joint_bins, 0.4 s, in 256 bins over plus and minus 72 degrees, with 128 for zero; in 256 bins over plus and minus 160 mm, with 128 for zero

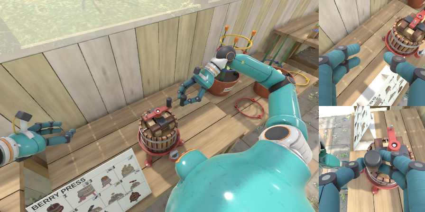R joints 55 77 -17 119 -56 72 -122, 375 -145 436, 4 76 -65, 100 -4 1, 17, tips 0 -17 145, 12 18 146, -12 17 146. L joints 61 113 -36 112 -41 51 -123, 446 303 493, 50 -59 -64, -77 -64 -1, 37, tips 0 28 145, 12 -26 146, -12 -26 146. Torso joints 477. Base. Camera 58 182 905, 55 -35 -75, -55 -84 -1

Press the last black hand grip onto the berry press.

153 102 106 115 110 128 139 5 128 130 126 128 127 127 128 126 127 128 128 128 128 128 128 128 75 128 128 128 128 128 128 128 128 128 128 128 128 128
